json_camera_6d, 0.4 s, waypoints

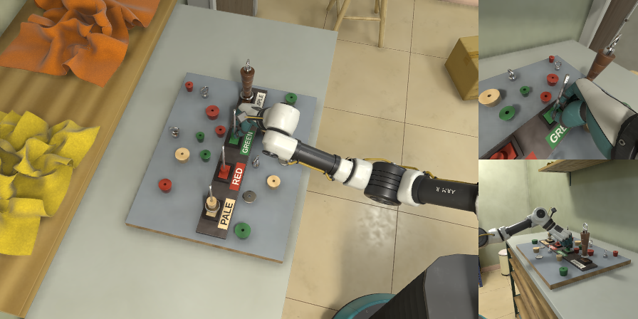R -9 -83 1321, -41 55 73, -25 -84 49, 0, tips 16 36 125, 16 55 125, 6 43 75, -10 41 66, -21 39 59. Base. Camera 1162, 0 -52 -86
{"arm": {"position": [-0.009, -0.083, 1.321], "rotation": [-0.876, -0.015, -0.482, -0.254, -0.836, 0.487], "gripper": 0.000, "thumb": [0.016, 0.036, 0.125], "index": [0.016, 0.055, 0.125], "middle": [0.006, 0.043, 0.075], "ring": [-0.010, 0.041, 0.066], "little": [-0.021, 0.039, 0.059]}, "base": [0.000, 0.000, 0.000]}

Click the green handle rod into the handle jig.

{"arm": {"position": [-0.010, -0.083, 1.321], "rotation": [-0.884, -0.012, -0.466, -0.252, -0.828, 0.500], "gripper": 0.000, "thumb": [0.016, 0.043, 0.123], "index": [0.017, 0.049, 0.124], "middle": [0.006, 0.043, 0.072], "ring": [-0.010, 0.041, 0.063], "little": [-0.021, 0.039, 0.057]}, "base": [0.000, 0.000, 0.000]}
